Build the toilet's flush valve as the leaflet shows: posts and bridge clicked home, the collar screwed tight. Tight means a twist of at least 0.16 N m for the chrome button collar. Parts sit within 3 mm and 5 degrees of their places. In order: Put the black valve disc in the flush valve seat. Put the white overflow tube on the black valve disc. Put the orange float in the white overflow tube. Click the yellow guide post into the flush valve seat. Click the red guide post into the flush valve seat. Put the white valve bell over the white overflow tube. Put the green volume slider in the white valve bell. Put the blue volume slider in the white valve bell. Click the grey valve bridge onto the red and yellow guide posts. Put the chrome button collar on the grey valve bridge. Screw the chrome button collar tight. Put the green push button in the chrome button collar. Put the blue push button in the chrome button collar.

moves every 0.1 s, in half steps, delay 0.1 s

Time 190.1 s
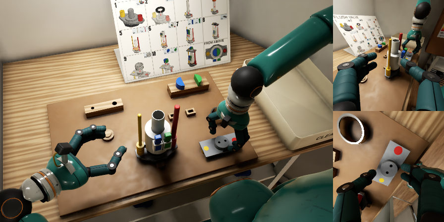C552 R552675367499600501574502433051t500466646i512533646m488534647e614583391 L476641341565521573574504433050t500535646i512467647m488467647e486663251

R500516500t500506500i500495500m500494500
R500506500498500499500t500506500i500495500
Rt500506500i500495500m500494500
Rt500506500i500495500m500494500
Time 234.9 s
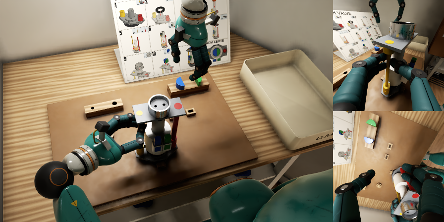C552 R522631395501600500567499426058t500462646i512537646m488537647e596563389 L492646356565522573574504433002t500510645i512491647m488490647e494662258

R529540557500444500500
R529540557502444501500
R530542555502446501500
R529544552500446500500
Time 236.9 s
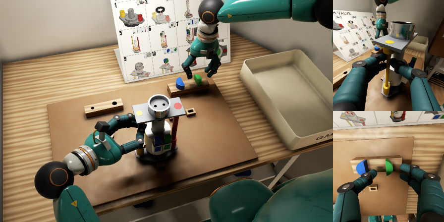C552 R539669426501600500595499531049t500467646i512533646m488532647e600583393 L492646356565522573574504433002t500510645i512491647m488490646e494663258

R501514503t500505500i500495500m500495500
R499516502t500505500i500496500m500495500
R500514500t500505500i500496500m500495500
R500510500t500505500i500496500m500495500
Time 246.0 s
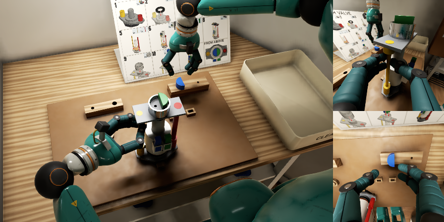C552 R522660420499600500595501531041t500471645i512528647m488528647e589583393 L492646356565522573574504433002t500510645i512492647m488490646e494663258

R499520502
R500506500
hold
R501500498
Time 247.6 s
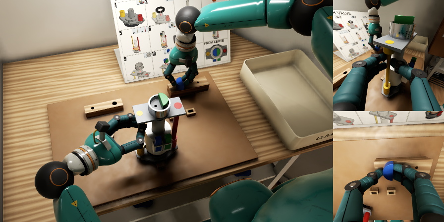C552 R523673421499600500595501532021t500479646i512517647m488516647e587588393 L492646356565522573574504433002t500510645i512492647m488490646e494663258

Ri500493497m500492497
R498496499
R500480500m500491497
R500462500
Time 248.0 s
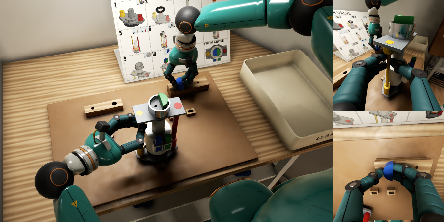C552 R523673421499600500595500532018t500481645i512517646m488516646e587588393 L492646356565522573574504433002t500510645i512492647m488490646e494663258

R500450500
R499444497
R495434485498500499500
R491424473
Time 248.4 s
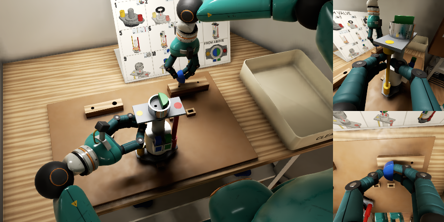C552 R522663421499600500595501532018t500481645i512517646m488516646e589583393 L492646356565522573574504433002t500510645i512492647m488490646e494663258

R485420455
R483420446
R479424438
R477428433e496458490
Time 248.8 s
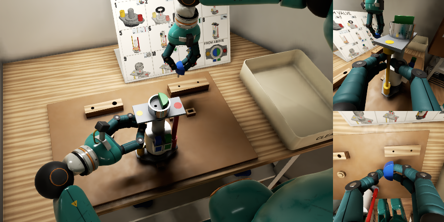C552 R520646412499600500595501532018t500481645i512517646m488516646e591575392 L492646356565522573574504433002t500510645i512492647m488490646e494663258

R476432430e489458489
R475434428
R476440426
R475438423
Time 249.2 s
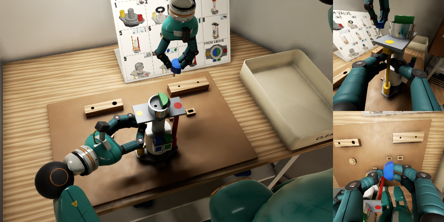C552 R514631397499600500595501532018t500481645i512517646m488516646e589566390 L492646356565522573574503433002t500510645i512492646m488490646e494663258

R473442421
R473444421
R472448418
R473456416
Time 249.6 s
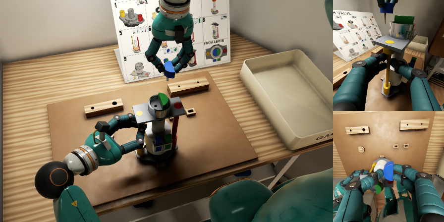C552 R508617380499600500595501532018t500481645i512517646m488516646e583559387 L492646356565522573574504433002t500510645i512492646m488490646e494663258

R475476423e464476482
R476494435497500501500e468484483
R486514460
R497526486
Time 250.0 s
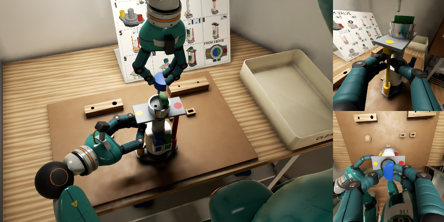C552 R503612363499600499595501532018t500481645i512517646m488516646e575554383 L492646356565522573574504433002t500510645i512492646m488490646e494663258

R502524501
hold
hold
hold
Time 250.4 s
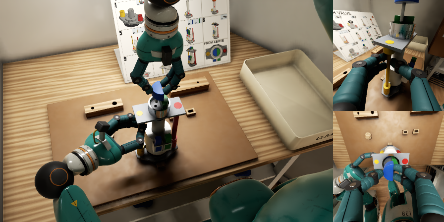C552 R502615361499600499595502532018t500481645i512517646m488516646e574556383 L492646356565522573574504433002t500510645i512492646m488491646e494663258

R498504499500496500500
R498508499
R498512499500496500500
R498514499
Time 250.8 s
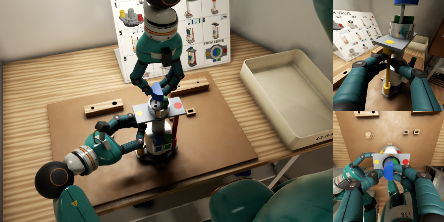C552 R502616361499600499594502534018t500481645i512517646m488516646e574556383 L492646356565522573574504433002t500510645i512492646m488491646e494663258

R498516499500498500500
R500516500
R500518500
R500516500
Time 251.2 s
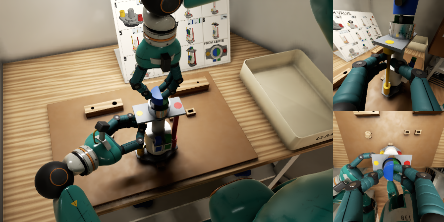C552 R502620361499600499594502535018t500481645i512517646m488516646e574558384 L492646356565522573574504433002t500510645i512492646m488491646e494663258

R501510498
hold
Lt500481490i500518491m500517492
hold
Rt500508497i500495499m500494498 Lt500485493i500514493m500513494
Rt500503499i500498499m500498499 Lt500495498i500505498m500505498
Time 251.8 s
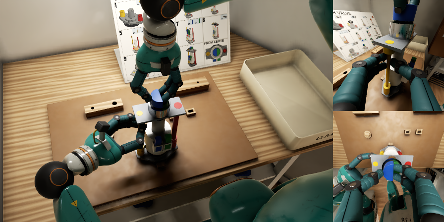C552 R502622361499600499594502535018t500481645i512517646m488516646e573559384 L492646356565522573574504433002t500510645i512492646m488490646e494663258

Rt500499500i500501500m500501500 Lt500501500i500499500m500499500
Rt500498500i500502500m500502500 Lt500502500i500498500m500498500
Rt500497500i500503500m500503500 Lt500503500i500497500m500497500
Rt500496500i500504500m500504500 Lt500504500i500496500m500496500
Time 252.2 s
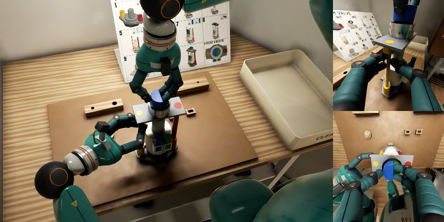C552 R502622361499600499594502535022t500480645i512519646m488517647e573559384 L492646356565522573574504433006t500512645i512489647m488489647e494663258

Rt500488500i500512500m500513500 Lt500512500i500487500m500488500
Rt500488500i500512500m500514500 Lt500519500i500480500m500481500
Lt500517500i500482500m500483500
hold
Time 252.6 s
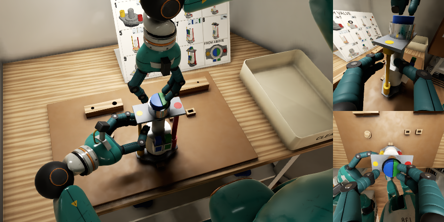C552 R502622361499600499594502535041t500470645i512528646m488527647e573559384 L492646356565522573574504433027t500523646i512479647m488478647e494663258

hold
Lm500498500
R500498500 L498500499
R499482502 L489496489
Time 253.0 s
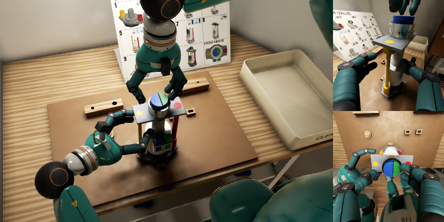C552 R502622361499600499594502535050t500466645i512533646m488533647e573559384 L492646356565522573574504433049t500534646i512467647m488468647e494663258

R503464499502500501500 L481494477
R514452482510500506500 L473492470
R524448460518500514500 L470490467e485502488
R538458442526500517500 L461486457e481502484
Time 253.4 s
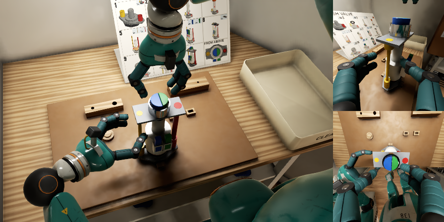C552 R503613358495600504594503535050t500466645i512533646m488533647e575555383 L487644351565522573574504433049t500534646i512467647m488468647e492663256

R548472429529500518500 L455486450e475502477
R549482425529500518500 L459488456e476500480
R545490430528500517500e495450468 L469490469
R533496451520500514500 L485496483
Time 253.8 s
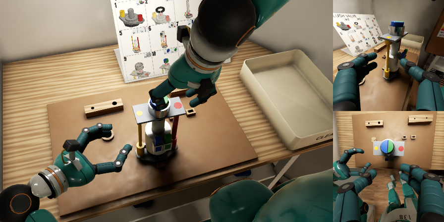C552 R513607343481595525593509537050t500466645i512533646m488533647e579545379 L478642342565522573574503433049t500534646i512467647m488467647e487663252

R521498469513502510500
R511500487507502505500 L499502502
hold
R500500500
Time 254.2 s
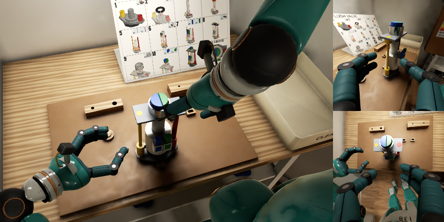C552 R517607338474590534592512537050t500466645i512533646m488533647e577539375 L477641341565522572574503432049t500534646i512467647m488467647e486663251

hold
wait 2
L510502513501510498500t500497499i500503499m500502499
L518504526501520498500t500491499i500507499m500507499
L521506534501528496500t500496499i500504499m500503499
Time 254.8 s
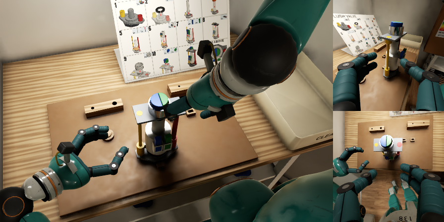C552 R517607337475591534592512537050t500466645i512533646m488533647e577539375 L478641342567522571572503430048t500533645i512468647m488468647e485662252

L521506534505530493500t500501500i500499500m500500501
L522504532506532491500t500504501
L522504530506530490500e469462539
L525504529509528488500m500499500e476464540
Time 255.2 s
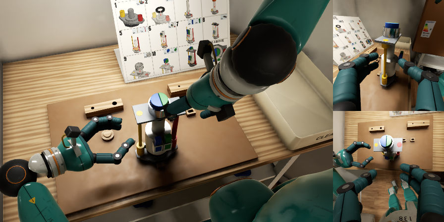C552 R517607337475591534592512537050t500466645i512533646m488533647e577539375 L483643349583517554554502416043t500531645i512470646m488470647e480655262

L528506526509524488500
L536504523506516491500
L538502519
L535502514
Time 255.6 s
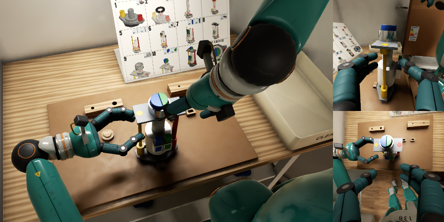C552 R517607338475591534592512537050t500466645i512533646m488533647e577539375 L489644354592507539539503408046t500532646i512469646m488469647e478649270

L530502512
L517502507
L506500502
hold
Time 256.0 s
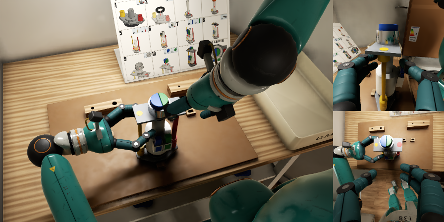C552 R517607337475591534592512537050t500466645i512533646m488533647e577539375 L496644357592507539538503408046t500532646i512469646m488469647e481650271

hold
L507504505t500498500i500502500m500502500
L515506510t500494499i500504500m500504499
L519504512t500498500i500502500m500502500
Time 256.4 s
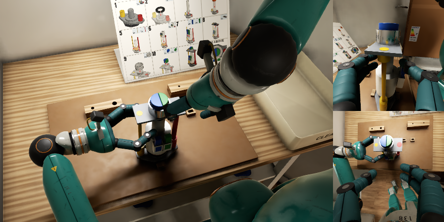C552 R517607337475591534592512537050t500466645i512533646m488533647e577539375 L497645357592507539539503408044t500531646i512470646m488470647e481650271

L520502510t500493498i500505499m500506499
L520502510t500501500i500500501m500500501
L517502507m500499500
L509502504i500498501
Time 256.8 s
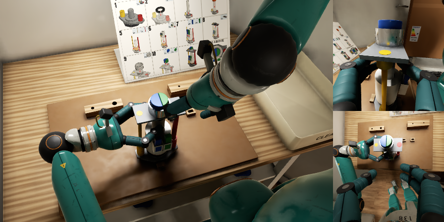C552 R517607337475591534592512537050t500466645i512533646m488533647e577539375 L501645360592507539539503408037t500527645i512473646m488473647e483650272

L504500501
hold
L500500500
Lt500496500i500505499m500504500
Li500506499
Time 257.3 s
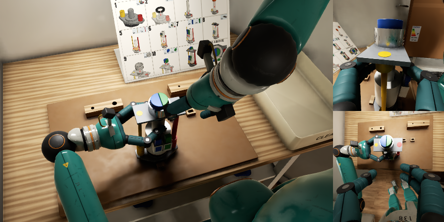C552 R517607337475591534592512537050t500466645i512533646m488533647e577539375 L502645360592507539539503408040t500529645i512471647m488471646e484651272

L500502500t500496500m500505500
Lt500496500i500505500m500505500
Lt500496500i500504500m500504500
Lt500501500i500499500m500505500
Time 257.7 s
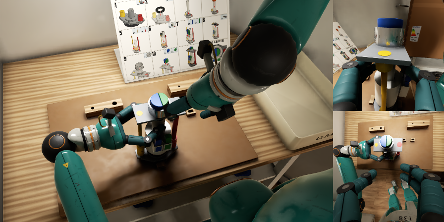C552 R517607337475591534592512537050t500466645i512533646m488533647e577539375 L502645360592507539539503408030t500524645i512477647m488477647e484651272

Lt500498500i500501500m500501500
Lt500494498i500504499m500503499
Lt500490497i500507498m500506498
Lt500490497i500507498m500507498
Li500508498m500508498
hold
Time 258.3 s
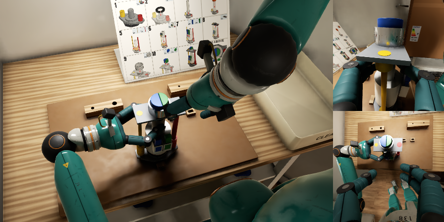C552 R517607337475591534592512537050t500466645i512533646m488533647e577539375 L502645360592507539539503408028t500523645i512478646m488478647e484651272

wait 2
L500498500
L500496500
L499496502502500501500
L499498504
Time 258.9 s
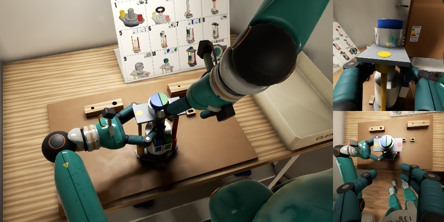C552 R517607337475591534592512537050t500466645i512533646m488533647e577539375 L502645360592507539539503408028t500523645i512478646m488478647e484651272

L499500502502500501500
L500502500
hold
L500502500
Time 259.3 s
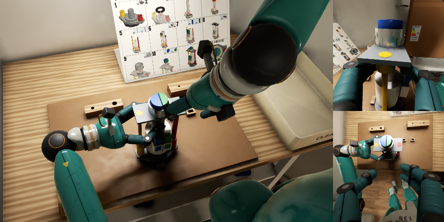C552 R517607337475591534592512537050t500466645i512533646m488533647e577539375 L502645360592507539539504408028t500523645i512478646m488478646e484650272

L500502500
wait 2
Lt500493498i500506498m500505498
Lt500498500i500502500m500502500
Lt500501500i500499500m500499500
Lt500502500i500498500m500498500
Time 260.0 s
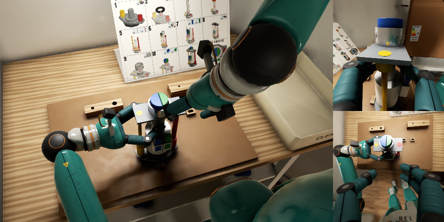C552 R517607337475591534592512537050t500466645i512533646m488533647e577539375 L502645360592507539539504408028t500523645i512478646m488478646e484650272

Lt500503500i500497500m500497500
Lt500504500i500496500m500496500
Lt500506500i500494500m500493500
hold
Li500496500
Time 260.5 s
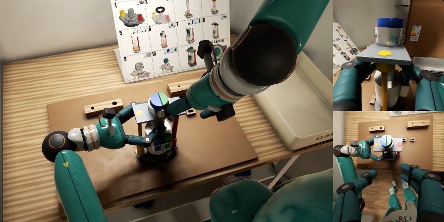C552 R517607337475591534592512537050t500466645i512533646m488533647e577539375 L502645360592507539539504408038t500528645i512473647m488473647e484650272

Lt500502500
L498500499
L487500495
L476498490
